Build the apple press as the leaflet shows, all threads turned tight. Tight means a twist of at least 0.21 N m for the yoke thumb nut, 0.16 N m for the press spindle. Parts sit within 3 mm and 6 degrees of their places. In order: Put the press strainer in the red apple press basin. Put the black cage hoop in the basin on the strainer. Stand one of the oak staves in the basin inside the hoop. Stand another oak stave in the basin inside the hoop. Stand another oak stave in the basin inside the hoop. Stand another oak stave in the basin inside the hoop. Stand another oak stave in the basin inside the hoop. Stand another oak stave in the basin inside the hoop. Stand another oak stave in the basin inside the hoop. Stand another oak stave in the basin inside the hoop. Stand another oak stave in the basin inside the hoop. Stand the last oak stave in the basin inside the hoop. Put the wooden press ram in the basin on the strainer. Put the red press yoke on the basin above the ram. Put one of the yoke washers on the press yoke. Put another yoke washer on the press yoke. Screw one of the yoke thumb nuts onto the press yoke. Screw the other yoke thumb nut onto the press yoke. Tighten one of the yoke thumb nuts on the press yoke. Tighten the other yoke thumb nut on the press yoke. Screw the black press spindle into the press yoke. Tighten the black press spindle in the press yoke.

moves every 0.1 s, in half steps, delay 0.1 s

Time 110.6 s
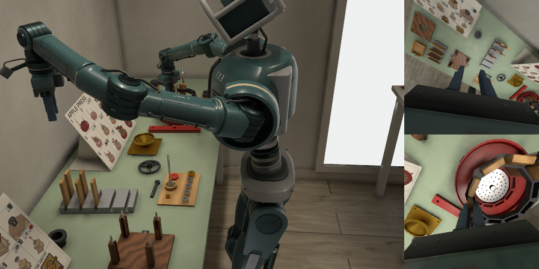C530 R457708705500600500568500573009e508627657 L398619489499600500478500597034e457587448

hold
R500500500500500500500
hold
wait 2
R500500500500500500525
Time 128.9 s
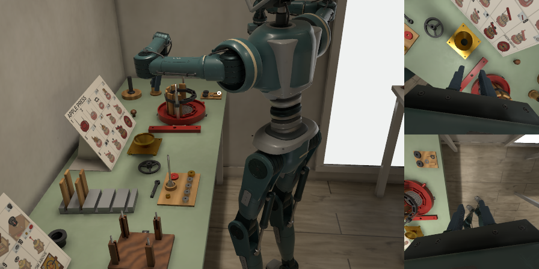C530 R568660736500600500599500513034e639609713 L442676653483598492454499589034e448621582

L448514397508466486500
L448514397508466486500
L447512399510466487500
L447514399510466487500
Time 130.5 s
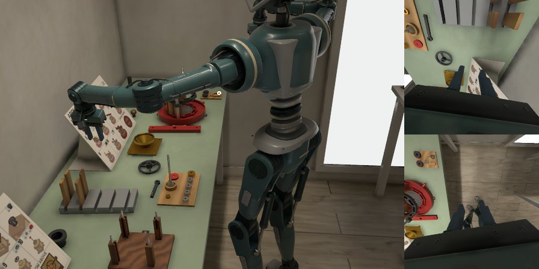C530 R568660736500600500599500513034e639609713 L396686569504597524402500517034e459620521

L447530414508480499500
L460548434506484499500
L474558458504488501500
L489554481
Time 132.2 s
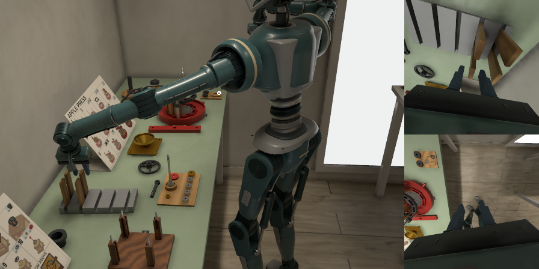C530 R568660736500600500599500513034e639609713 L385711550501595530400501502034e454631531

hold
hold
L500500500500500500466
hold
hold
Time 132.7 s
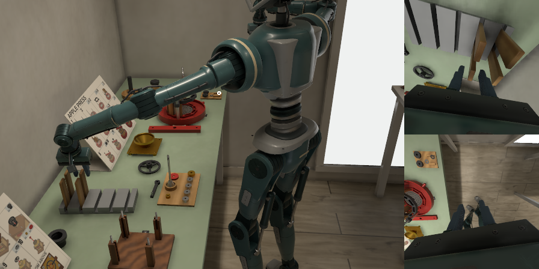C530 R568660736500600500599500513034e639609713 L385712550501595530400501502026e454632532

hold
hold
hold
L500494500
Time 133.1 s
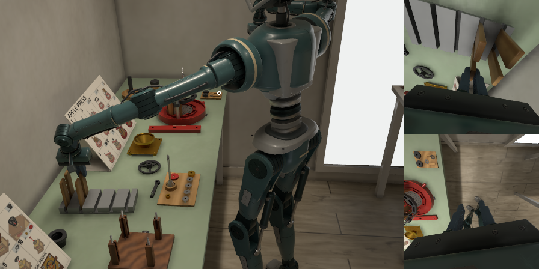C530 R568660736500600500599500513034e639609713 L385712551501595530400501502009e454632532

L500470500
L504442501
L527432513500502500500
L555436527500506500500
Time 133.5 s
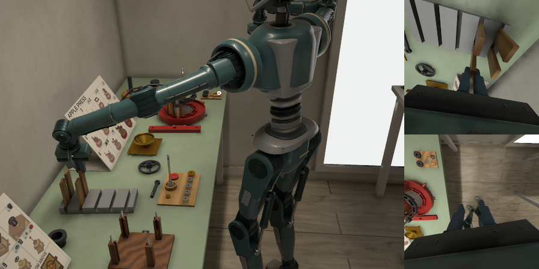C530 R568660736500600500599500513034e639609713 L385706551501595530400501502009e455628528

L580448541500510500500
L598462550500514500500
L607472557501516498500
L611476559501516498500
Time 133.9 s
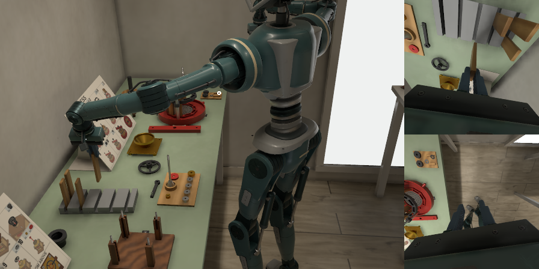C530 R568660736500600500599500513034e639609713 L400694558502596529400500509009e464617513

L611480559501518498500
L612482558501520498500e528486473
L611482559501520498500
L609482561501520498500
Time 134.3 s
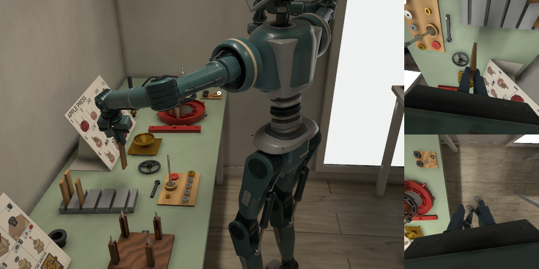C530 R568660736500600500599500513034e639609713 L427689572507595529403500523009e473612504

L605484563501520498500
L603484569501520498500
L598484575500522500500
L591482582500522500500
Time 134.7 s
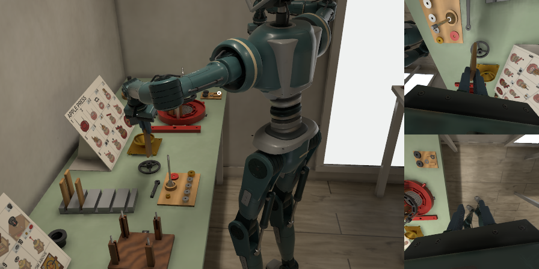C530 R568660736500600500599500513034e639609713 L449685586511595528407500537009e472612506

L582482588501522498500
L575480596501522498500
L566480601500522500500
L557480607500520500500e432546609
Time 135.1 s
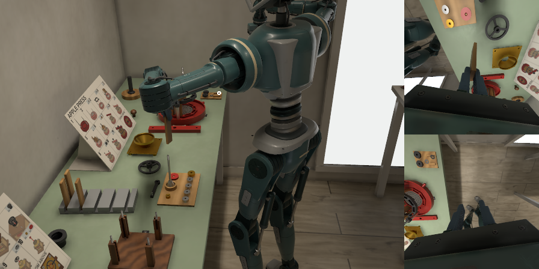C530 R568660736500600500599500513034e639609713 L465682603515595527413500550009e464617514

L546482611500520500500e438540621
L536482614500522500500e448532631
L528482617501522498500
L520480619501520498500
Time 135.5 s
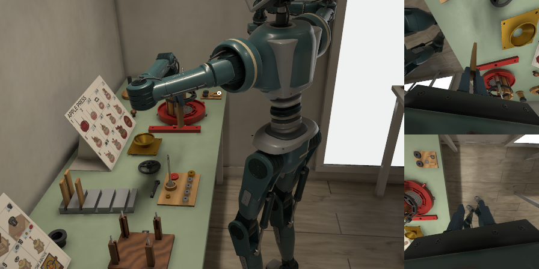C530 R568660736500600500599500513034e639609713 L475678627519595523422500563009e450626540

L512482620502520501500
L505482622502520501500
L502484622503518500500
L500484621503518500500
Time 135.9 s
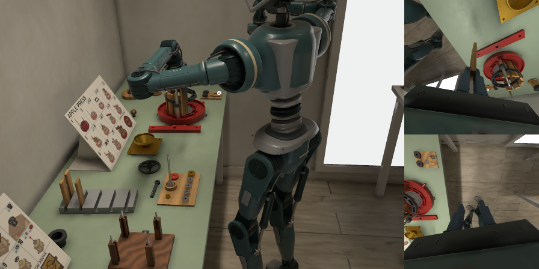C530 R568660736500600500599500513034e639609713 L478674652523595520433501574009e447629569

L498486622502518501500
L496488623502516501500
L496492623502514501500
L498496622502514501500
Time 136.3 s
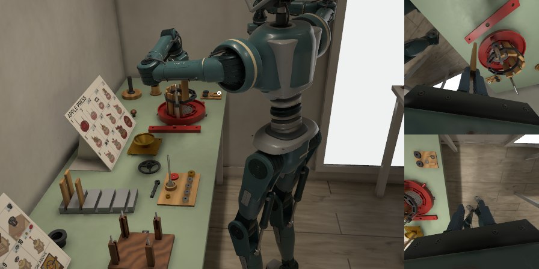C530 R568660736500600500599500513034e639609713 L478671679526595517443501582009e453628595

L497512606502512501500
L497534586502508501500
L495546552
L495550519
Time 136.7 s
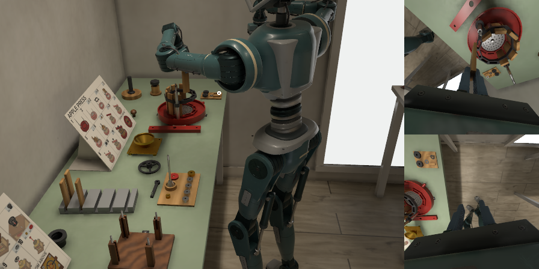C530 R568660736500600500599500513034e639609713 L479675703527595515451501587009e471626620

L494536501
L497516498
hold
L500500500500502500500
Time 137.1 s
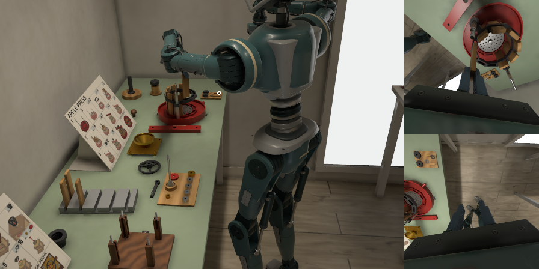C530 R568660736500600500599500513034e639609713 L478680703527595516451500587009e471628620

hold
hold
L499504502
L500510503
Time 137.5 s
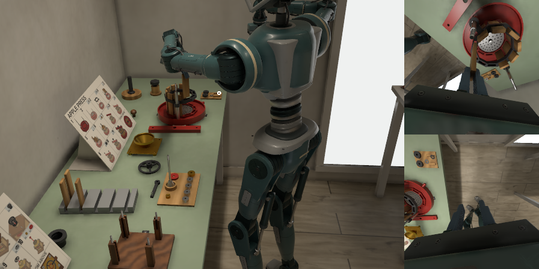C530 R568660736500600500599500513034e639609713 L478681703527595515451500587009e471628620

L500514503
L500512503500502500500
L502512501
L502512501
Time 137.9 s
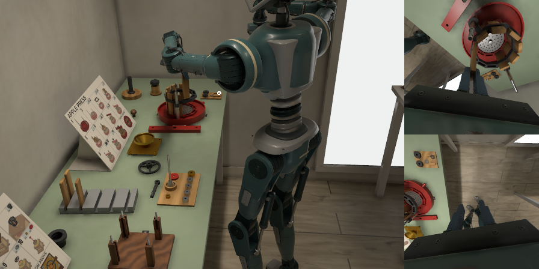C530 R568660736500600500599500513034e639609713 L478683704527595515452500588009e472629621

L500512500
L498510499
hold
hold
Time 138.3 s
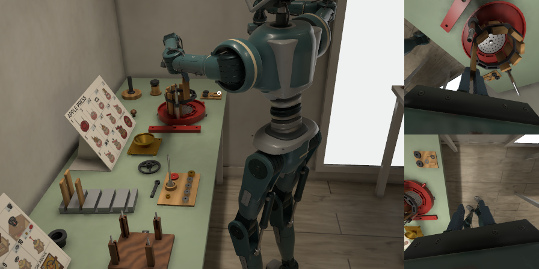C530 R568660736500600500599500513034e639609713 L478685704527595515452500588009e473630621

hold
L500520500
L502542501
L502554501
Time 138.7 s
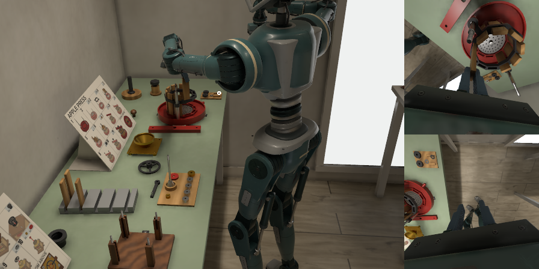C530 R568660736500600500599500513034e639609713 L478687704527595515452500588009e473631621

L500554500
L502552501
L502550501
L502538501
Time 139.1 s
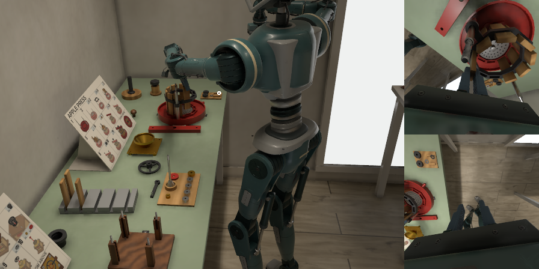C530 R568660736500600500599500513034e639609713 L478698704527595515452500588009e476636622

L500528500
L500520500
L500518500
L500516500
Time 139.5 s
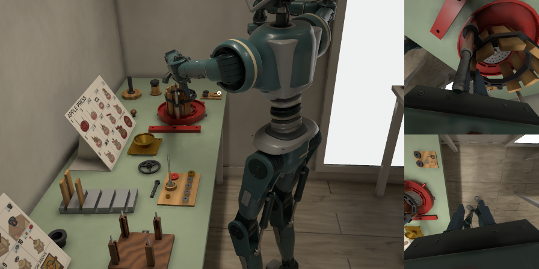C530 R568660736500600500599500513034e639609713 L478705704527595515452500588009e479639623

L500514500
L500508500
hold
hold
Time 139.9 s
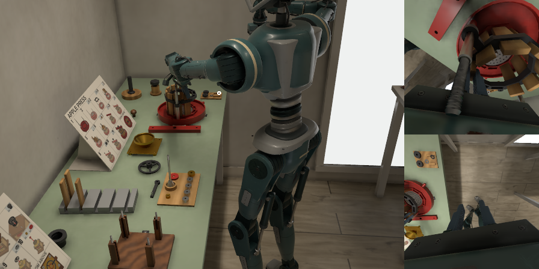C530 R568660736500600500599500513034e639609713 L479708704527595515452500588009e480640624

L500504500500500500525
hold
hold
hold
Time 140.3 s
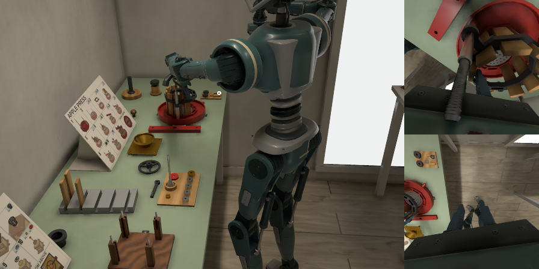C530 R568660736500600500599500513034e639609713 L479708704527595515452500588023e480640624

hold
hold
L497484500
L499454502
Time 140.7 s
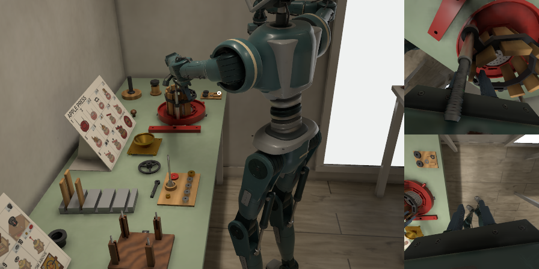C530 R568660736500600500599500513034e639609713 L479708704527595515452500588034e480640624

L500424500499498502500
L501402498498494503500
L495388494496490505500
L489386481495488506500
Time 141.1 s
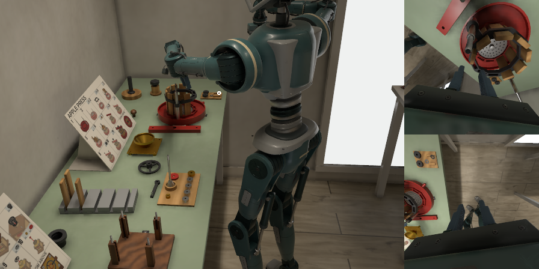C530 R568660736500600500599500513034e639609713 L478691704525596515449500586034e474634622

L474404458495486506500
L458434427495486506500
L446468406495486506500
L442496395492484507500
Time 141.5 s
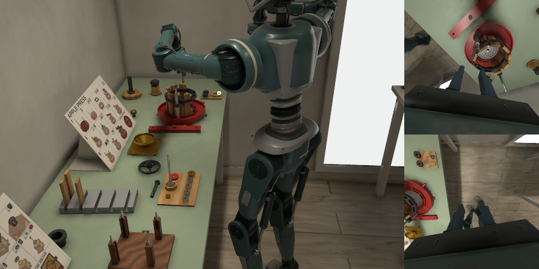C530 R568660736500600500599500513034e639609713 L471672693518597514441499581034e463624612

L440510391492482507500
L440516391492482507500
L439516393492482507500
L439514393490482507500
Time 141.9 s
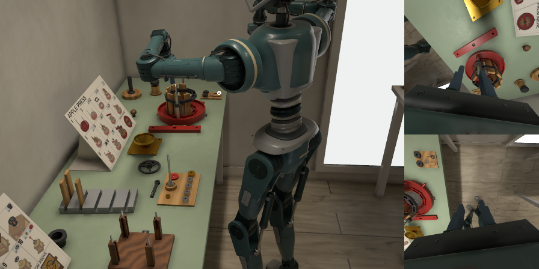C530 R568660736500600500599500513034e639609713 L457674667510599511430499571034e449625586

L439512393490482507500
L440514391490482507500
L440514391490480507500
L441512392490480507500
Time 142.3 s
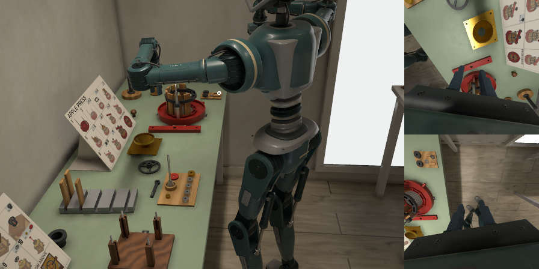C530 R568660736500600500599500513034e639609713 L444677644503600505420500560034e446624566

L441512392490480507500
L441512392488480506500
L441512392488480506500
L440512394488480506500
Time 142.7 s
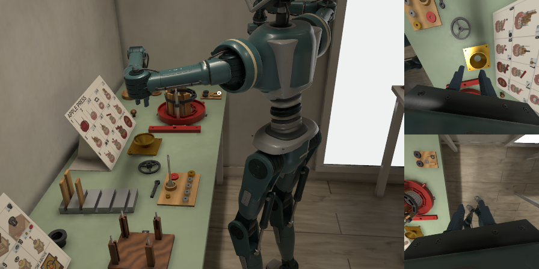C530 R568660736500600500599500513034e639609713 L433679623499600498413500549034e447623552

L441510392489480504500
L441510392489480504500e519484436
L440510391489480504500
L441510392489482504500
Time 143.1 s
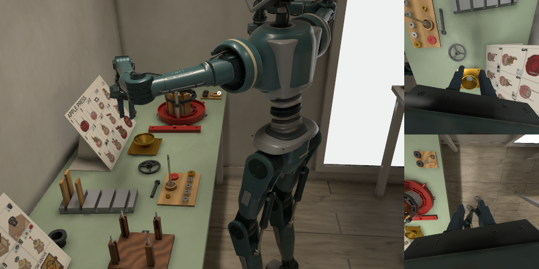C530 R568660736500600500599500513034e639609713 L420682600496599490407500536034e450622538

L441512392489482504500
L443512393489482504500
L443510393489482501500
L441510392489484501500
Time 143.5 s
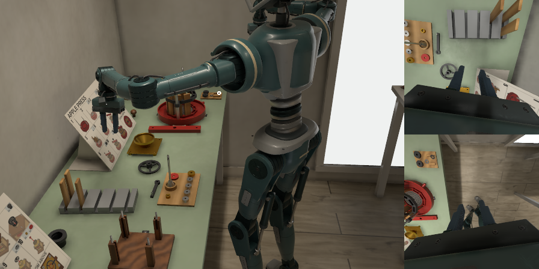C530 R568660736500600500599500513034e639609713 L407684577496598481403500523034e454620528

L443510393490484503500
L444512392490484503500
L443512393490486503500
L443516393492488501500
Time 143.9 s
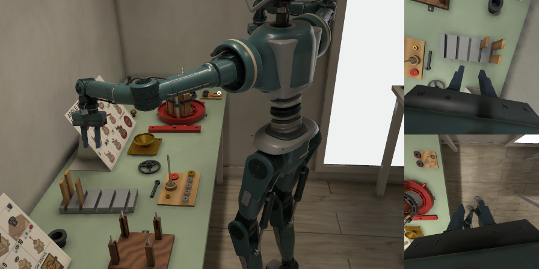C530 R568660736500600500599500513034e639609713 L393687551498596473400500510034e457621524

L449528405492488501500
L459548426493490502500
L474558455494494501500
L489556481
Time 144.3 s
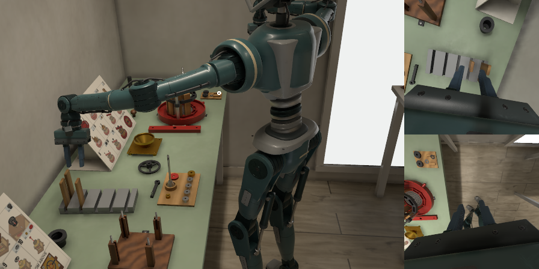C530 R568660736500600500599500513034e639609713 L385695534500595469400500502034e454624529

L497540498
L500518503
L500504503
hold
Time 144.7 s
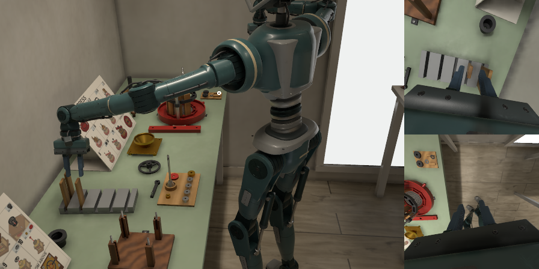C530 R568660736500600500599500513034e639609713 L384701534500595468400500502034e454626531

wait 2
L500520503502500501500
L500538503
L500544503
L499540502e495508519
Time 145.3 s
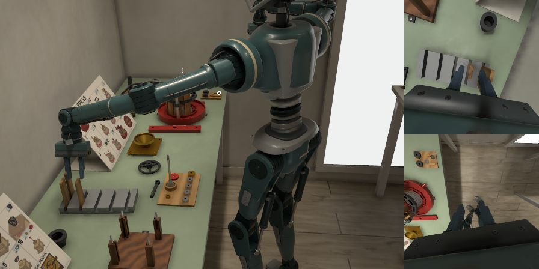C530 R568660736500600500599500513034e639609713 L385705534499595469400500502034e453628532

L499530502e494508518
L497518500
L500512500
hold
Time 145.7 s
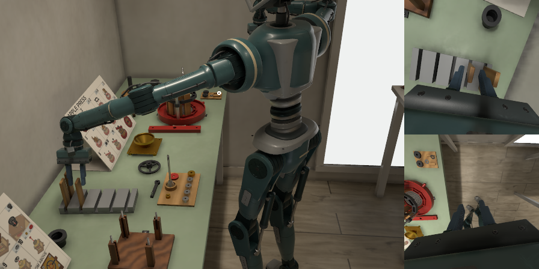C530 R568660736500600500599500513034e639609713 L384711534499595469400500502034e452630535

hold
hold
L500498500500500500466
hold
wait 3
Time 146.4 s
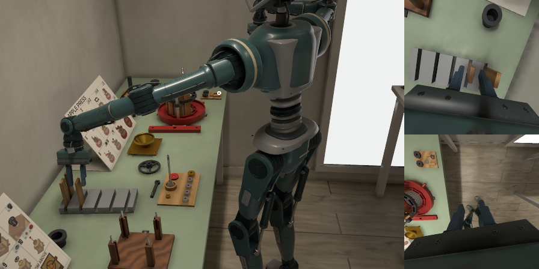C530 R568660736500600500599500513034e639609713 L384712534499595469400500503034e452630535

hold
hold
hold
hold
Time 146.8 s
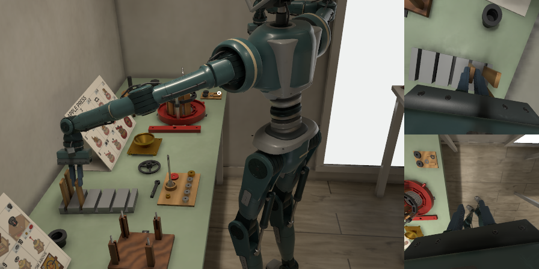C530 R568660736500600500599500513034e639609713 L384712534499595469400500503010e452630535

hold
L500486500
L500460500
L506438512500508500500
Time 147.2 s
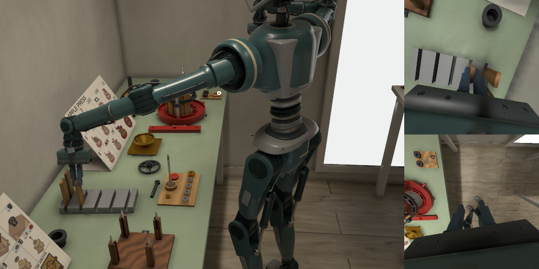C530 R568660736500600500599500513034e639609713 L384711534499595469400500503009e453629535

L513432535500520500500
L521440561500534500500
L528456585500546500500
L533470596500556500500
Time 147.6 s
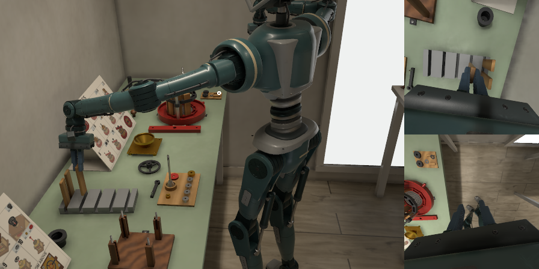C530 R568660736500600500599500513034e639609713 L388696544493595470402499521009e456622526

L531478594501558498500
L530482589501558498500
L529484587500560500500
L529486587500560500500
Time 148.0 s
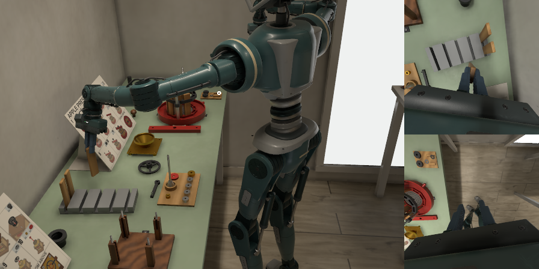C530 R568660736500600500599500513034e639609713 L394692561483595474417500555009e456621525

L529486587500558500500
L529486587500558500500
L529488587501558498500
L531488592501560498500
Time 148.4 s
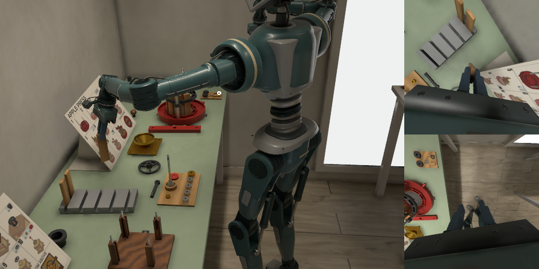C530 R568660736500600500599500513034e639609713 L400689580473595484449500586009e455621527

L533486596500560500500e485498529
L535486595500554500500e483496535
L534486591500546500500
L529490577500538500500
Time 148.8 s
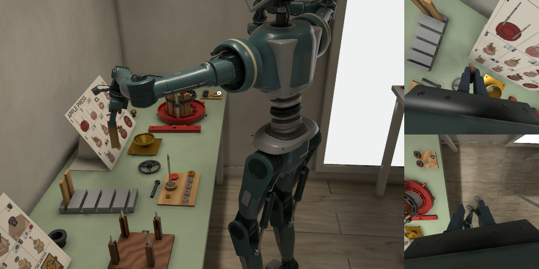C530 R568660736500600500599500513034e639609713 L407686600469595497489500599009e452621533

L521492559500526500500
L513496535501514498500
L506498515
L500498503502502501500
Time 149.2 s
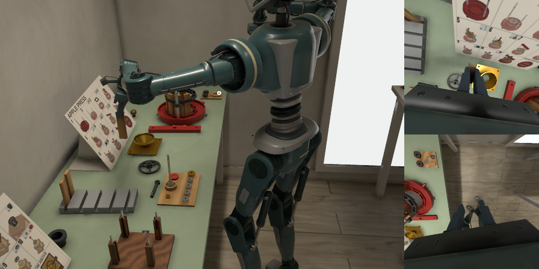C530 R568660736500600500599500513034e639609713 L412684613469595503510500599009e450622540

hold
hold
B499501496
B495504484
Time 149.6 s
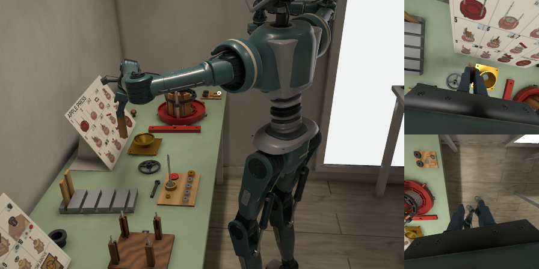C530 R568660736500600500599500513034e639609713 L412684614469595504511499599009e450622539

B491508467
B487512451
L501500498 B484515440
B482517434
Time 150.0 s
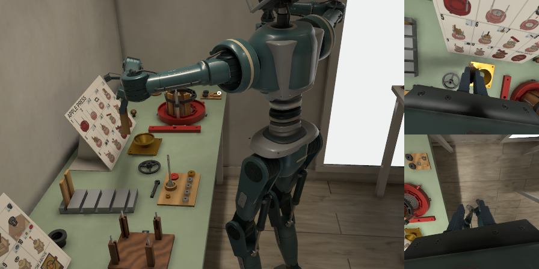C530 R581660731500600500600500505034e649609702 L414684623470595507520499598009e446622546

B481517433
B483516437
B486514446
B489510459
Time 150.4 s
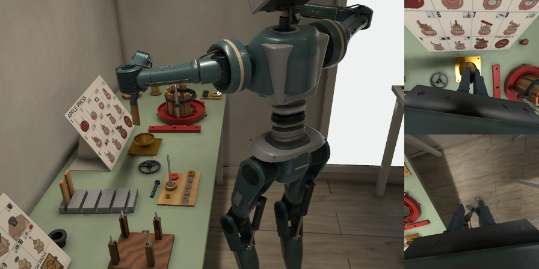C530 R607660716500600500599500485034e669609675 L423684643471595513539499592009e438622561

B493506476
hold
hold
hold
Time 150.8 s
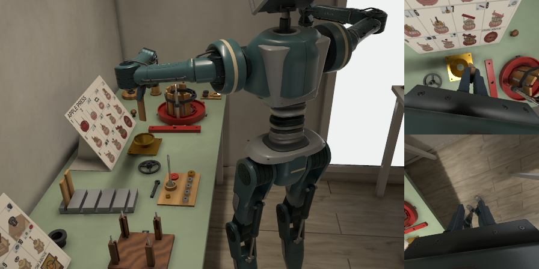C530 R617660709500600500597500477034e675609662 L427684651472595515546499589009e436622568

hold
hold
hold
hold
